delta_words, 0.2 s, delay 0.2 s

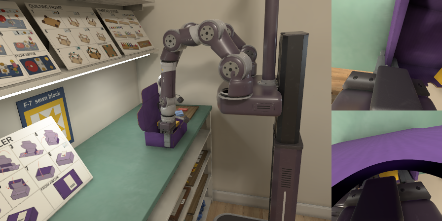R -23 481 1273, 2 100 1, 34 -2 94, 55. L -28 538 1128, -7 100 3, 36 0 93, 13. Base. Camera 561, -2 31 95, 100 8 0

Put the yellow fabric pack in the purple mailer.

R left 2 down 52 tipleft 1 close 10 L down 1 close 13
